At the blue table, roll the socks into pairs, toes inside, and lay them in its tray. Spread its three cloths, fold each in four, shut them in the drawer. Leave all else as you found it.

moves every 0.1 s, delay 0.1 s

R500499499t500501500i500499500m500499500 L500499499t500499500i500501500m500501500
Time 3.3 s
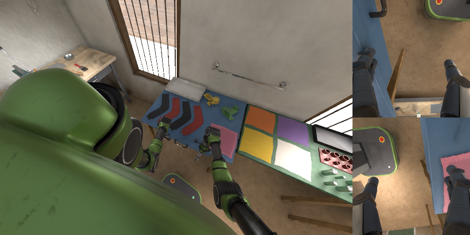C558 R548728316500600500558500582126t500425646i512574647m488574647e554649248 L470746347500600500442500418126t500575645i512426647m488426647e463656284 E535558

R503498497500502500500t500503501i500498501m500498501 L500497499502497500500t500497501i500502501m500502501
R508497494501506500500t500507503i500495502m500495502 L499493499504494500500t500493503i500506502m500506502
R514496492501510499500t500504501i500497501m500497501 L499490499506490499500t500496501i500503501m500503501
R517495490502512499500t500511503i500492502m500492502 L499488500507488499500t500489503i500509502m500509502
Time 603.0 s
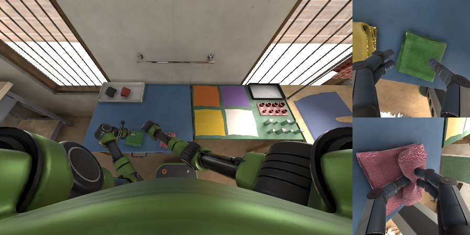C563 R482727318570571494571430494011t500486644i512515646m488515646e520644271 L409713321490596525599509506065t500542645i512460646m488460646e450654238 E500563

R504497499t500490501i500506501m500506501
R504497499t500495500i500504500m500504500
R503497499t500496500i500505500m500505500
R503497499t500497500i500504500m500504500
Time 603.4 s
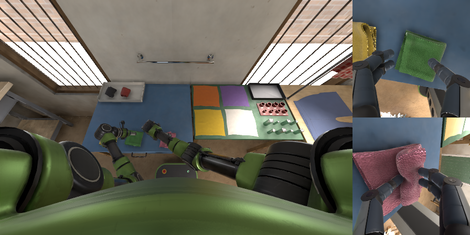C563 R483726318570571494571430494030t500475646i512522647m488522647e522645271 L409713321490596525599509506065t500542645i512460646m488460646e450654238 E500563

R503497499t500494500i500505500m500505500
R503497499t500496500i500504500m500504500
R504497499t500496500i500505500m500505500
R504497499t500496500i500504500m500504500
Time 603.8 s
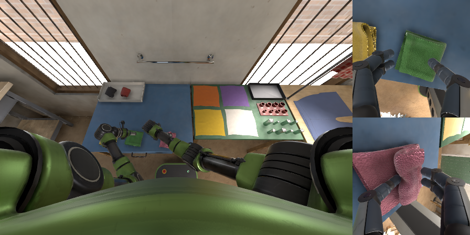C563 R484725318570571494571430494039t500471646i512527647m488527647e523645270 L409713321490596525599509506065t500542645i512460646m488460646e450654238 E500563

R504497499t500495500i500505500m500505500
R503497499
R503497499t500496500i500505500m500505500
R503497499t500496500
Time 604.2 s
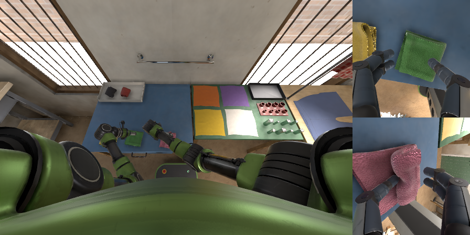C563 R485725318570571494571430494049t500466646i512532647m488532647e524646269 L409713321490596525599509506065t500542645i512460646m488460646e450654238 E500563

Rt500498500
Rt500499500
R501499499
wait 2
R502500499500500503500t500499500i500501500m500501500
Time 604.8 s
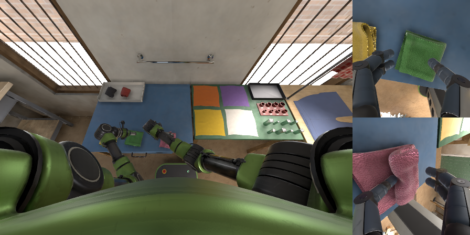C563 R486724318570571494571430494055t500464646i512535647m488535647e524646269 L409713321490596525599509506065t500542645i512460646m488460646e450654238 E500563

R502500499501500506500t500497500i500502500m500503500
R503500499501500510500
R503500498501500512500t500497500i500503500m500503500
R504500499501500513500t500497500
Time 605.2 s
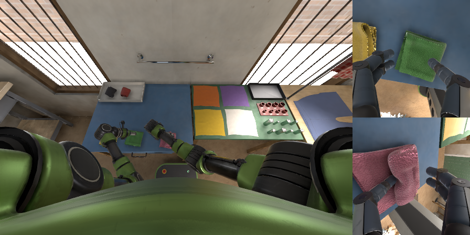C563 R486724317566575495575434493058t500462645i512537647m488537647e528648267 L409713321490596525599509506065t500542645i512460646m488460646e450654238 E500563

R503500499501500513500t500497500i500503500m500502500
R503501499501500514500m500502500
R502501499501500514500t500498500i500502500m500502500
R502502499502500514500i500502500m500502500
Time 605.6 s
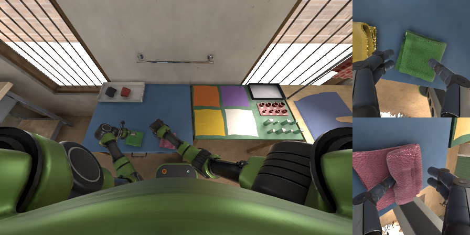C563 R486725317553585495584447493063t500459645i512539647m488539647e535651263 L409713321490596525599509506065t500542645i512460646m488460646e450654238 E500563

R501502499502500514500t500498500i500502500m500502500
R501502499501500514500
R500503498501500513500i500502500m500502500
R500503499501500512500m500501500
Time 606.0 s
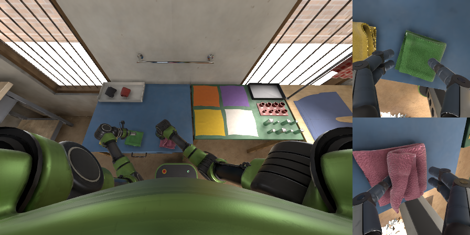C563 R486726317538593497592462492066t500458645i512541647m488541647e542653258 L409713321490596525599509506065t500542645i512460646m488460646e450654238 E500563

R500503499501500510500i500501500
hold
hold
hold
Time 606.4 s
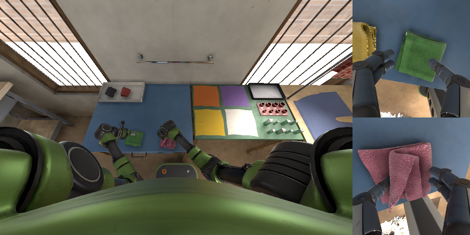C563 R486727317526596498596474492068t500457645i512542647m488542647e546654255 L409713321490596525599509506065t500542645i512460646m488460646e450654238 E500563

hold
hold
R499500497500500502500t500499500i500501500m500501500
R498501495500500503500t500498500i500502500m500502500
R496502494501500504500
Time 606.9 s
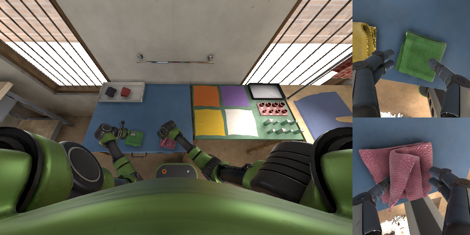C563 R485727317525597498597475492068t500457645i512542647m488542647e546654254 L409713321490596525599509506065t500542645i512460646m488460646e450654238 E500563

R495502494501500503500i500501500m500501500
R494503495
R493503495500500501500t500501500i500499500m500499500
R493503496500500500500
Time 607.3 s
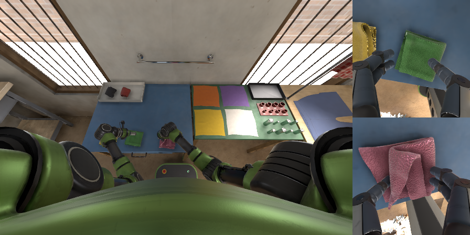C563 R483728315522598498597478492070t500456645i512544647m488543647e547654253 L409713321490596525599509506065t500542645i512460646m488460646e450654238 E500563

R494502497500500499500t500504500i500496500m500496500
R494502498500500497500t500504500i500495500m500495500
R493501499499500496500t500505500i500495500m500495500
R493501499499500496500t500505500i500495500m500495500
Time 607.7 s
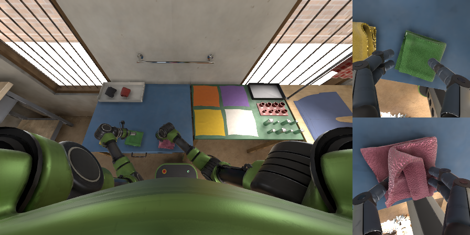C563 R481729315523597498597477492062t500461645i512540647m488540647e546654254 L409713321490596525599509506065t500542645i512460646m488460646e450654238 E500563

R493501499499500495500t500505500i500491500m500491500
R493501499500500494500t500505500i500489500m500490500
R492501499500500493500t500508501i500488500
R493502500499500493500t500504501i500493500
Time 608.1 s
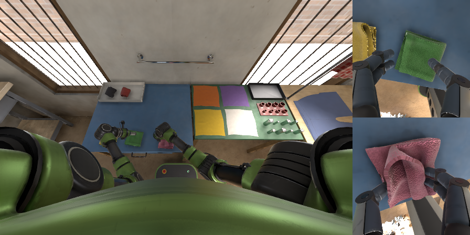C563 R478729315529596498595471492045t500469645i512532647m488531647e542653257 L409713321490596525599509506065t500542645i512460646m488460646e450654238 E500563

R493502500499500493500t500504501i500492500m500492500
R494502500499500493500t500505500m500495500
R495501499500500493500t500504500i500494500m500495500
R497501499500500495500i500494500m500495500
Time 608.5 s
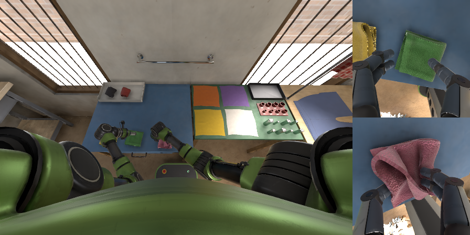C563 R476729315537593497593463492030t500478645i512525647m488525647e537652261 L409713321490596525599509506065t500542645i512460646m488460646e450654238 E500563

Rt500501500i500497499m500497499
Rt500506498i500493497m500494498
Rt500511496i500489496m500491497
Rt500511496m500491497
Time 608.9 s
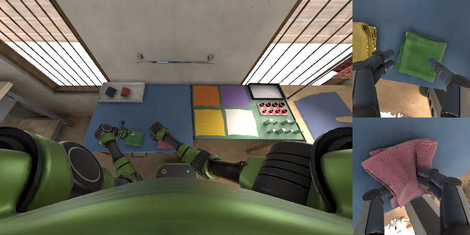C563 R475729315540592497591460492021t500482644i512520646m488520646e534651262 L409713321490596525599509506065t500542645i512460646m488460646e450654238 E500563

Ri500492498m500493498
Rt500504500i500494499
Rt500500501i500497500m500498501
Rt500498501i500498500m500500501
Rt500498501i500499500
Rt500498502m500501501
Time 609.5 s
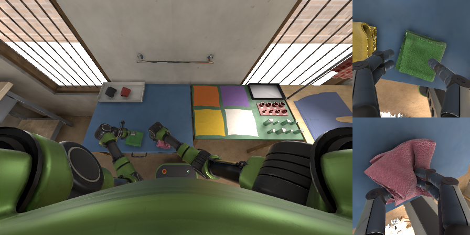C563 R475729315540592497591460492011t500487643i512516646m488515645e534651262 L409713321490596525599509506065t500542645i512460646m488460646e450654238 E500563

Rt500498502i500500501
Rt500498501m500502501
hold
R502501499t500497501i500501500
R503501499500500501500t500494501i500503500m500504501
R505501499500500504500t500489501i500508500m500508501
R507501499500500507500t500492501i500505500m500505501
R509501498501500509500t500486501i500511500m500511500
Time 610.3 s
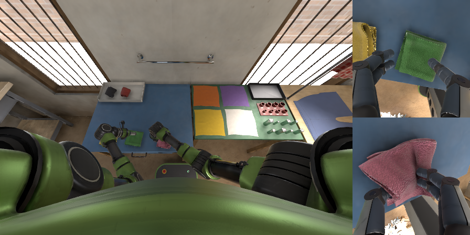C563 R475729315539592497592461492021t500481645i512520647m488519646e535651262 L409713321490596525599509506065t500542645i512460646m488460646e450654238 E500563

R509500498501500508500t500490501i500506500m500507500
R509500498501500506500t500483500i500513499m500514499
R507500499t500488500i500508500m500510500
R506500499500500500500t500483499i500513499m500514499
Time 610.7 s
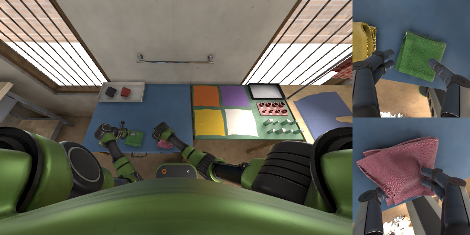C563 R478729315530595497595470492041t500471645i512529646m488529646e540653258 L409713321490596525599509506065t500542645i512460646m488460646e450654238 E500563

R504499499500500497500t500485500i500508500m500506500
R503498499499500493500t500484500i500504501
R502498499499500491500t500487501i500500501m500499501
R501499499
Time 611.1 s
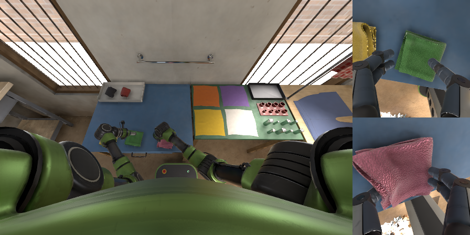C563 R479728315532595497594468492064t500459644i512540646m488540646e541653258 L409713321490596525599509506065t500542645i512460646m488460646e450654238 E500563

hold
R501502499500500498500i500499500
Rt500494501
Rt500495501
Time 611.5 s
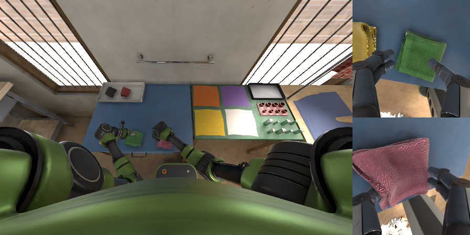C563 R479727315537593497592463492066t500456645i512539647m488539647e539652260 L409713321490596525599509506065t500542645i512460646m488460646e450654238 E500563

hold
R501503499500500502500t500496501
R501503500500500505500t500501500i500499500
R502503500501500509500t500503500i500497500m500497500
R501503500501500510500t500503500i500499500m500499500
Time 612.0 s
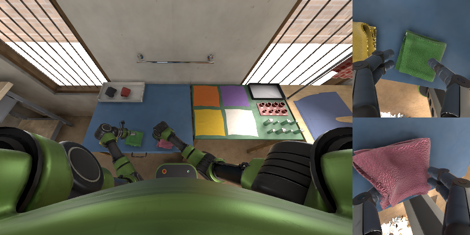C563 R479727315533594497594467492063t500458646i512539647m488539647e540653259 L409713321490596525599509506065t500542645i512460646m488460646e450654238 E500563

R501503500502500512500t500503500i500497500m500497500
R501502500501500512500t500509499i500493499m500493499
R501502500501500513500t500512498i500489498m500489498
R501502500501500512500t500509499i500492499m500491499
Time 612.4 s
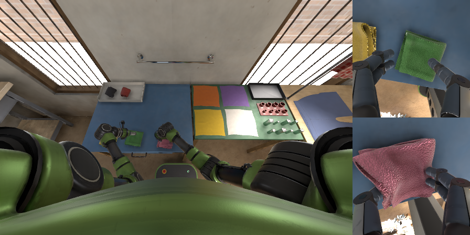C563 R479728315520598498598480492052t500465645i512534646m488534646e545654255 L409713321490596525599509506065t500542645i512460646m488460646e450654238 E500563

R501502500501500511500t500502500i500498500m500497500
R500502499501500510500t500495501i500505501m500505501
R498501500501500508500t500487501i500513501m500512501
R496501499501500505500t500494501i500506501m500506501
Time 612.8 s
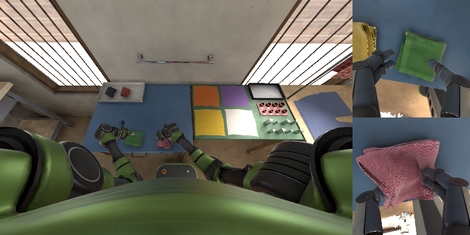C563 R478729315507600499599493492047t500468645i512531646m488532646e549654252 L409713321490596525599509506065t500542645i512460646m488460646e450654238 E500563

R493501500501500503500t500489500i500513500m500512500
R492501499t500496500i500507500m500507500
R492501500t500488500i500516500m500515500
R492501500500500501500t500495500i500509500m500509500
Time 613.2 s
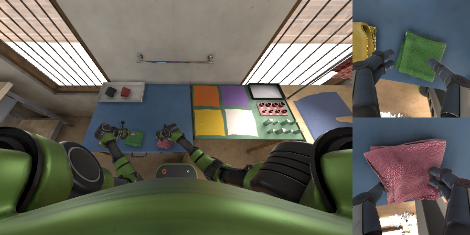C563 R476729316504600500600496492069t500458645i512544646m488544646e549654252 L409713321490596525599509506065t500542645i512460646m488460646e450654238 E500563

R492501500t500489500i500516499m500515499
R492501499t500495500i500509499m500510499
R492501499500500501500t500487500i500516498m500517498
R493500499t500486500i500518498m500519498
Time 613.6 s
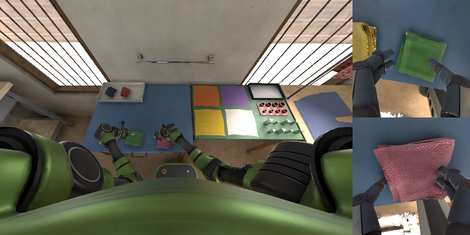C563 R473729316503600500600497492094t500448646i512559646m488558646e547654253 L409713321490596525599509506065t500542645i512460646m488460646e450654238 E500563

Ri500516498m500517498
Ri500509499
Ri500497502m500502500
Ri500490503m500497501
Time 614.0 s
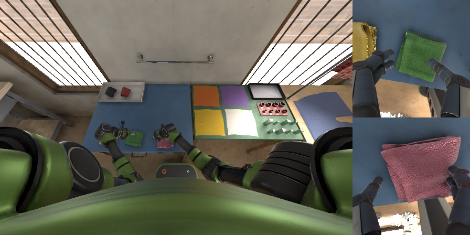C563 R472729316503600500600497491124t500435646i512576644m488576644e547654254 L409713321490596525599509506065t500542645i512460646m488460646e450654238 E500563

Rm500491503
Ri500492501m500489502
Ri500494501m500490502
Rm500492501
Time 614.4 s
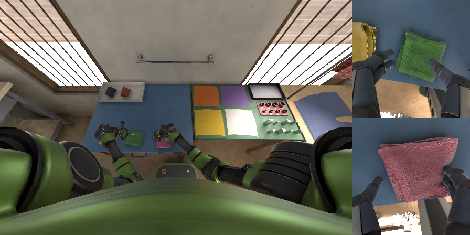C563 R472729316503600500600497492115t500434646i512566646m488568646e546654254 L409713321490596525599509506065t500542645i512460646m488460646e450654238 E500563

Rm500494501
Ri500498500
Rm500497501
Ri500499500
R501495500m500499501
R501489500t500502500i500499500m500499500
